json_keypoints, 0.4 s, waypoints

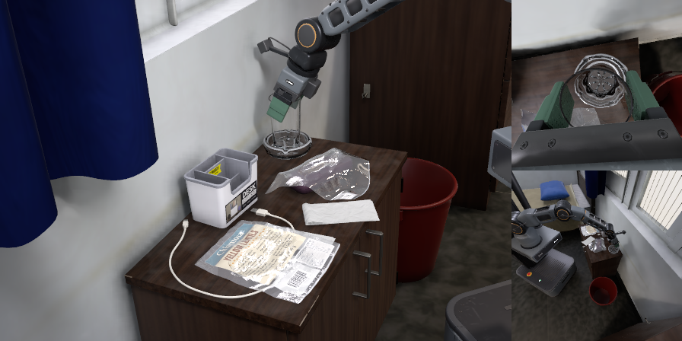R 626 388 557, 31 31 -90, 71 -71 0, 70. Camera -606 828 1106, 84 -25 -47, -32 -95 -6
{"arm": {"points": [588.9, 350.7, 664.4, 594.7, 419.4, 556.5, 658.0, 356.0, 556.7]}}

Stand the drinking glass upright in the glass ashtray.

{"arm": {"points": [588.4, 351.4, 665.4, 586.8, 426.4, 556.9, 664.3, 348.9, 557.5]}}
